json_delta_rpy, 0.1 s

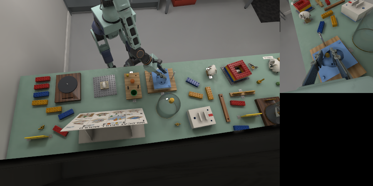R 595 95 84, 42 52 -74, 77 -63 0, 30. Base. Camera 932 -335 1028, -30 21 -93, 52 86 3

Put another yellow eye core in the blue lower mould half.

{"arm": {"position": {"x": -4.7, "y": -3.7, "z": 9.4}, "rotation": {"roll": -0.7, "pitch": 0.5, "yaw": -2.0}, "grip": 0.23}}
